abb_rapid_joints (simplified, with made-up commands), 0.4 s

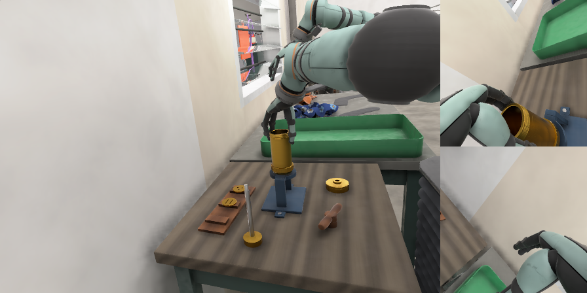R joints 108 91 -69 113 112 -91 78, 540 -278 294, 0 0 -100, 100 0 0, 81, tips 13 -10 103, 18 89 104, 3 90 105. L joints 105 55 -76 108 94 -68 61, 539 20 178, 0 0 -100, -75 66 0, 55, tips 13 -5 105, 17 -73 105, 3 -72 105. Torso joints 151. Camera 459 694 391, 32 -89 -31, -95 -29 -14
T_ROB_R: MoveAbsJ [108.1,90.5,-68.6,113.4,112.0,-91.0,78.1], v10, fine, tool0;
T_ROB_R: g_MoveTo 80.6;
T_ROB_R: Set_thumb [12.6,-10.3,103.3];
T_ROB_R: Set_index [17.8,89.0,104.3];
T_ROB_R: Set_middle [3.4,89.6,105.3];
T_ROB_L: MoveAbsJ [105.2,54.6,-76.4,108.3,94.2,-68.1,61.2], v10, fine, tool0;
T_ROB_L: g_MoveTo 54.6;
T_ROB_L: Set_thumb [12.9,-5.3,104.8];
T_ROB_L: Set_index [17.5,-72.5,105.1];
T_ROB_L: Set_middle [3.1,-72.3,105.4];
Set_torso [151.4];

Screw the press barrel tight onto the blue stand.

T_ROB_L: MoveAbsJ [120.3,44.3,-90.8,107.4,98.3,-94.7,128.4], v200, fine, tool0;
T_ROB_L: g_MoveTo 53.7;
T_ROB_L: Set_thumb [12.8,-5.8,104.9];
T_ROB_L: Set_index [17.4,-72.5,105.2];
T_ROB_L: Set_middle [3.1,-72.4,105.4];
